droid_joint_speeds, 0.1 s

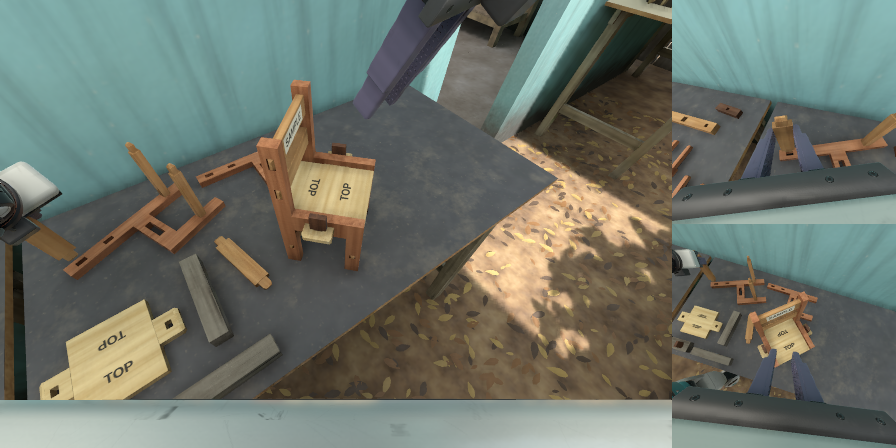R joints 132 37 -98 113 -66 70 -147, 422 -46 364, 33 32 -89, 70 -72 -1, 28. L joints 38 84 -48 133 -146 99 104, 406 508 164, 38 64 -67, 86 -51 0, 33. Torso joints 385. Base. Head 0 54. Camera 143 0 523, 58 0 -81, 0 -100 0

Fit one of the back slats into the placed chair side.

[0.00, 0.01, 0.00, 0.01, 0.00, 0.00, 0.00, 0.78, -0.13, -0.06, -0.12, 0.00, -0.24, -0.04, 0.15, 1.00, 0.000, 0.000, 0.000, 0.00, 0.00, 0.00]
